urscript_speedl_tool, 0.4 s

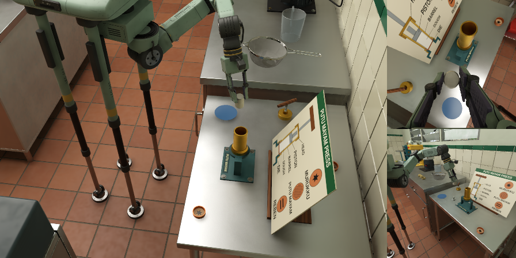R 138 912 1086, 16 91 -38, -96 5 -28, 31. Base. Camera 1131, -2 70 71, 100 3 0

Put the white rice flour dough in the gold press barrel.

speedl(in_tool([0.226, 0.066, 0.021, 0.19, 0.02, -0.57]), a=5)
rq_move(189)
set_base([0.000, 0.000, 0.000])
